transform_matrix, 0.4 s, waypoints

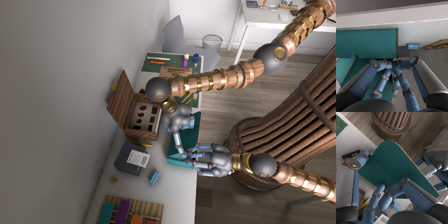R 736 111 150, -38 11 -92, 31 95 -1, 183, tips 0 -96 184, -26 0 113, 0 107 178, -47 0 178. L 742 209 98, 82 -38 -42, 3 77 -64, 4, tips 0 12 172, 8 -1 176, -3 -11 176, -14 2 177. Base. Camera 859 462 831, -7 -57 -82, -99 15 -2
right matrix: -0.869 0.315 -0.381 0.736 0.294 0.949 0.114 0.111 0.398 -0.013 -0.917 0.150; gripper: 0.183; thumb: 0.000 -0.096 0.184; index: -0.026 0.000 0.113; middle: 0.000 0.107 0.178; ring: -0.047 0.000 0.178
left matrix: -0.570 0.026 0.821 0.742 -0.514 0.768 -0.382 0.209 -0.641 -0.640 -0.424 0.098; gripper: 0.004; thumb: 0.000 0.012 0.172; index: 0.008 -0.001 0.176; middle: -0.003 -0.011 0.176; ring: -0.014 0.002 0.177
base: 0.000 0.000 0.000

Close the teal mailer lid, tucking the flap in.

right matrix: -0.872 0.313 -0.377 0.736 0.288 0.950 0.121 0.113 0.396 -0.003 -0.918 0.148; gripper: 0.168; thumb: 0.000 -0.067 0.187; middle: 0.000 0.086 0.183; ring: -0.049 0.000 0.180
left matrix: -0.570 0.024 0.821 0.742 -0.513 0.770 -0.379 0.209 -0.642 -0.637 -0.426 0.098; gripper: 0.000; thumb: 0.002 0.008 0.171; index: -0.011 0.005 0.163; middle: 0.000 0.007 0.164; ring: 0.002 -0.010 0.167
